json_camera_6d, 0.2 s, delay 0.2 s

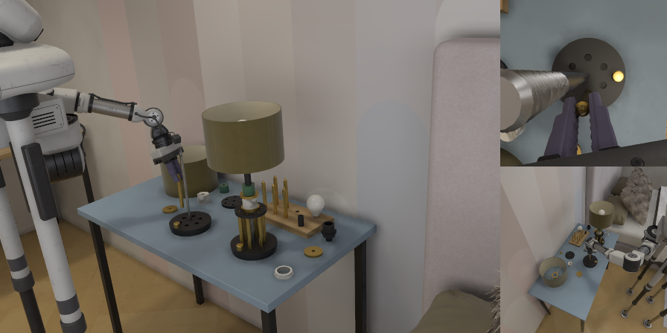R -250 39 1711, 35 92 18, -50 35 -79, 13. Base. Camera 802, -8 -93 -35
{"arm": {"position": [-0.250, 0.039, 1.711], "rotation": [0.791, -0.188, -0.582, -0.500, 0.350, -0.792], "gripper": 0.013}, "base": [0.000, 0.000, 0.000]}

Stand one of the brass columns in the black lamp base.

{"arm": {"position": [-0.261, 0.081, 1.700], "rotation": [0.785, -0.187, -0.591, -0.513, 0.340, -0.788], "gripper": 0.000}, "base": [0.000, 0.000, 0.000]}
